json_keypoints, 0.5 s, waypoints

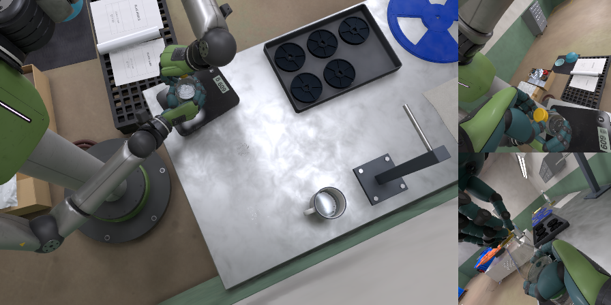R 308 378 129, -45 87 -21, 89 46 1, 36, tips 16 17 123, 21 68 125, 4 68 125, -13 73 121, -27 77 109. L 318 359 237, -1 0 -100, 98 21 -1, 18, tips 21 -29 124, 18 -68 126, 3 -56 124, -12 -56 122, -27 -58 110. Camera 627 56 1071, -12 21 -97, 87 49 0
{"right": {"points": [361.7, 273.8, 154.2, 283.0, 365.0, 128.4, 332.5, 390.7, 128.8], "thumb": [15.7, 17.4, 123.3], "index": [20.8, 68.1, 125.1], "middle": [4.5, 68.3, 125.0], "ring": [-12.6, 73.3, 121.2], "little": [-27.1, 77.1, 108.6]}, "left": {"points": [319.1, 359.4, 357.0, 336.9, 362.8, 236.8, 299.7, 354.8, 237.1], "thumb": [20.9, -29.0, 123.7], "index": [18.0, -67.9, 125.9], "middle": [3.4, -56.2, 124.0], "ring": [-12.3, -55.9, 121.5], "little": [-27.3, -58.5, 109.6]}}

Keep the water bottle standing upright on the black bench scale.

{"right": {"points": [362.8, 270.7, 152.5, 290.8, 365.5, 127.4, 326.4, 384.1, 127.7], "thumb": [14.8, 53.1, 113.3], "index": [20.1, 48.2, 119.6], "middle": [4.5, 53.3, 119.0], "ring": [-11.6, 67.3, 120.3], "little": [-26.8, 73.2, 108.8]}, "left": {"points": [318.9, 360.7, 356.6, 328.9, 358.9, 236.6, 309.5, 363.8, 236.5], "thumb": [14.8, -56.8, 113.0], "index": [20.0, -41.1, 115.3], "middle": [4.4, -49.4, 121.0], "ring": [-12.4, -55.8, 121.5], "little": [-27.3, -58.4, 109.6]}}
